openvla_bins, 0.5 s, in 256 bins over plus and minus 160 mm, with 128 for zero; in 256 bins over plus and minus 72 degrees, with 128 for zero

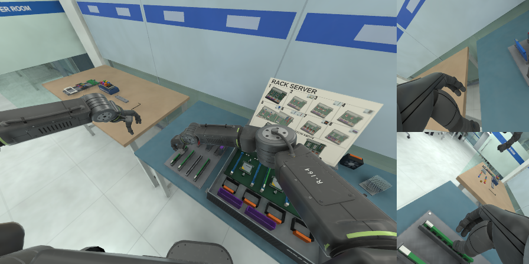R -106 95 699, 0 69 72, -82 -41 39, 14, tips 12 26 105, 20 52 105, 5 52 106, -8 33 55, -18 33 50. L -289 -23 604, 0 69 72, -7 72 -69, 58, tips 13 -4 105, 20 -75 105, 6 -74 105, -8 -34 56, -18 -33 50. Base. Camera 636, 0 -69 -72

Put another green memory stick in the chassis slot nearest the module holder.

129 128 128 128 128 128 43 128 128 128 128 128 128 128 128 128 128 128 128 128 128 128 128 128 128 128 128 128 183 128 128 128 128 128 128 128 128 128 128 128 128 128 128 128 128 128 128
